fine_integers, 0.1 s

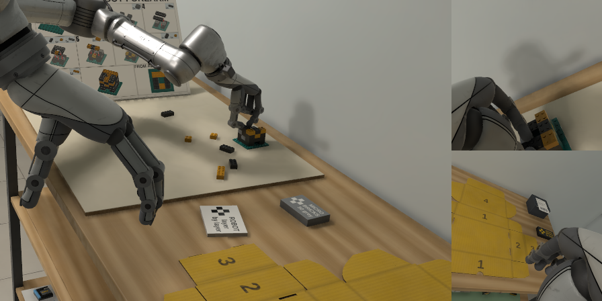R 493 -400 280, 0 0 -100, 100 0 0, 104, tips 9 -10 133, 25 112 135, 7 113 135, -11 113 131. L 684 453 51, 9 -6 -99, -77 -64 -3, 2, tips 17 -37 123, 20 -62 124, 7 -49 68, -11 -47 60. Base. Camera 619 -997 598, 2 92 -39, 100 2 8
49283,-39995,27970,-22207,-22213,42,10370,876,-997,13307,2488,11225,13492,650,11268,13534,-1137,11308,13134,68446,45273,5094,28252,-13244,1722,218,1740,-3703,12263,1977,-6222,12387,728,-4859,6775,-1070,-4707,5999,0,0,0

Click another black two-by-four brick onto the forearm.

49265,-39993,27970,-22212,-22217,23,10370,876,-993,13308,2491,11222,13493,654,11266,13535,-1140,11305,13136,68436,45281,5007,28254,-13253,1701,471,1737,-3462,12226,1988,-6378,12348,728,-4816,6804,-1068,-4711,5991,-8,1,2
